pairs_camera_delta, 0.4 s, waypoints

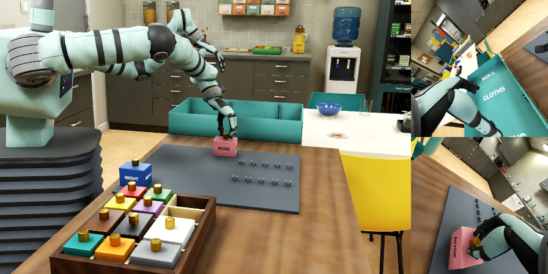R 64 -9 1307, -2 96 28, 64 23 -73, 21, tips 13 23 105, 20 57 106, 5 55 106. L 12 -249 1537, -2 96 28, -99 2 -12, 81, tips 13 10 103, 18 -89 104, 3 -90 105. Base. Camera 438, 1 -96 -28

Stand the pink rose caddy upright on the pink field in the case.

R: position x=+1 y=+1 z=+2 grip=-21 thumb thumb_x=+0 thumb_y=+7 thumb_z=+0 index index_x=+0 index_y=-10 index_z=+0 middle middle_x=+0 middle_y=-3 middle_z=-1 | L: position x=+0 y=+0 z=+0 rotation rx=+0.1 ry=+0.0 rz=+0.0 | base forward=+0 left=+0 turn_left=+0.0
